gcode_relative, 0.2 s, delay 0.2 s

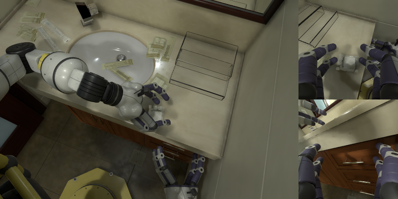R 592 -180 673, 73 68 -7, 62 -70 -35, 202, tips 29 -117 235, 29 116 235, -29 116 235, -29 -116 235. L 639 0 861, 51 -54 -67, -73 -69 0, 88, tips 29 57 235, 29 -57 234, -29 -57 234, -29 57 234. Camera 363 -166 1682, 31 27 -91, 68 -73 2

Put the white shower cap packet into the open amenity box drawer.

T2 G91 G1 X-0.1 Y-0.2 Z-3.5 A0.0 B0.0 C0.0 S88.6
